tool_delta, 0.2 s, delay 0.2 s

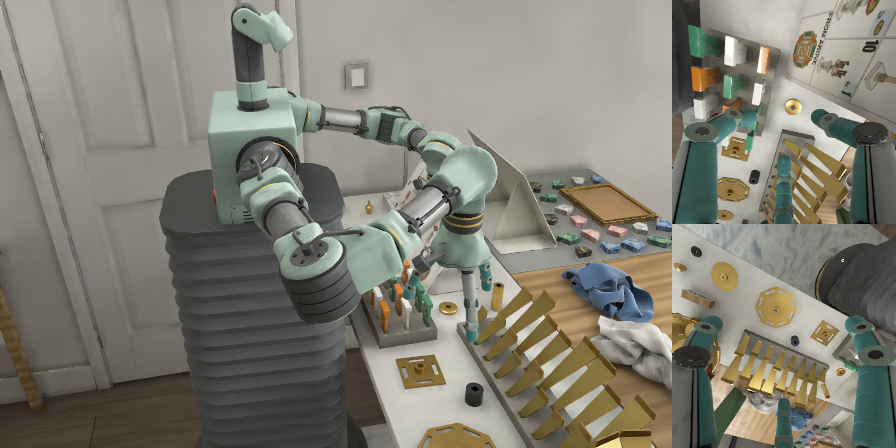R 186 598 793, 0 100 0, -14 0 99, 142, tips 0 -82 147, 71 41 147, -71 41 147. L 234 758 1279, -1 100 1, 56 0 83, 70, tips 0 43 147, 37 -21 147, -37 -21 147. Base. Camera 969, -1 49 87, 100 3 0

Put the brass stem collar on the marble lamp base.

R500500500500500500500 L450505594500499499501t500500500i500500500m500500500 B500500500
